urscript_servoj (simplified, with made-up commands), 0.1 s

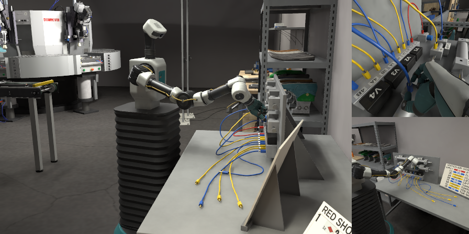R joints 65 5 52 40 -83 -122, 744 -178 201, 77 2 -64, -23 94 -24, 15, tips 18 25 107, 17 66 108, 6 43 69, -10 40 60, -22 40 54. Torso joints 373. Base. Camera 1059 -2034 651, -39 89 -22, 92 40 -1
servoj([1.1352, 0.0791, 0.9052, 0.7001, -1.4545, -2.1333])
rq_move(216)
set_thumb([0.018, 0.025, 0.107])
set_index([0.017, 0.066, 0.108])
set_middle([0.006, 0.043, 0.069])
set_ring([-0.010, 0.040, 0.060])
set_little([-0.022, 0.040, 0.054])
set_torso([0.373])
set_base([0.000, 0.000, 0.0000])

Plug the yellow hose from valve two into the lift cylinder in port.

servoj([1.1036, 0.0792, 0.9873, 0.6896, -1.4832, -2.0859])
rq_move(220)
set_thumb([0.018, 0.027, 0.107])
set_middle([0.006, 0.043, 0.074])
set_ring([-0.010, 0.040, 0.063])
set_little([-0.021, 0.038, 0.057])
set_base([0.000, 0.000, -0.0003])
